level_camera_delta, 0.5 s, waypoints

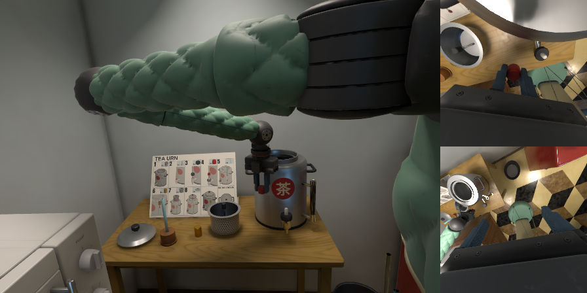R 552 -110 834, 0 100 0, 97 0 -26, 110. L 124 385 826, 0 100 1, 81 1 -59, 27. Base. Camera 595, -2 25 97, 100 8 0

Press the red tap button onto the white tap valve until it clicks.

R501500500 L579537474500484499473 B500500500
